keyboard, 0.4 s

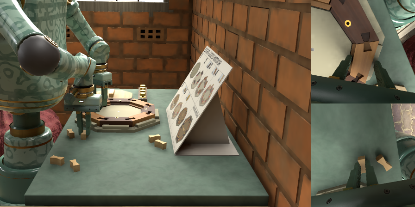R -220 440 1110, 0 100 0, -100 0 7, 13. L -214 425 1394, 0 100 0, -73 0 68, 54. Base. Camera 1284, 1 29 96, 100 -2 0

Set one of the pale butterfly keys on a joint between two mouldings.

R> r4 x13 L> r4
